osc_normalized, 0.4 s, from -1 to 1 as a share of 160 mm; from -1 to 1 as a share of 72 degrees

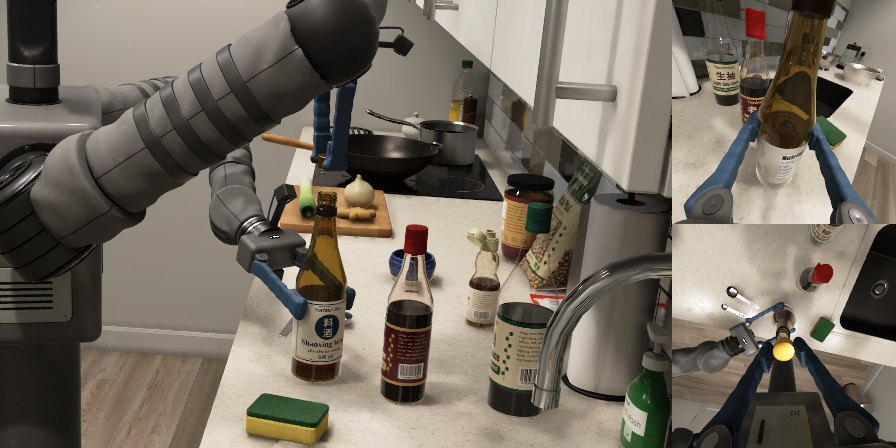R 408 -17 330, 0 0 -100, 15 -99 0, 31. L 411 -20 119, 39 -88 -26, -91 -41 0, 70. Camera 100 -1273 601, 24 93 -27, 97 -23 6

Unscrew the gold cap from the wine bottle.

[0.004, 0.000, 0.007, 0.000, 0.000, 0.000, 0.67, -0.001, -0.001, 0.068, 0.000, 0.000, 0.000, 0.02]
